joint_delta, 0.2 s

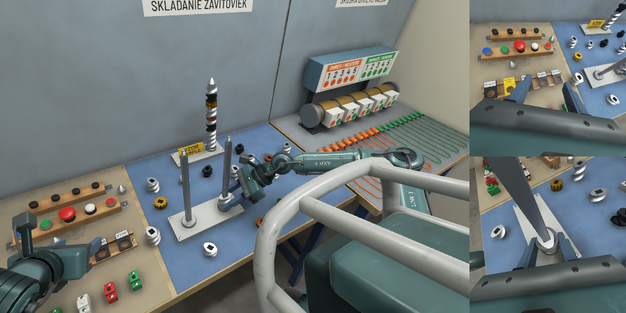R joints 103 50 -111 105 -52 33 -42, 497 -80 46, 20 74 -64, 96 -26 0, 39. L joints 149 88 -133 130 -97 56 25, 452 296 144, 70 -28 -66, -37 -93 0, 62. Torso joints 209. Base. Camera 61 175 651, 65 -41 -64, -48 -87 7

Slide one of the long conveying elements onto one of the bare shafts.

R496501499501500502497490 L500499500500500499501500 B500500500
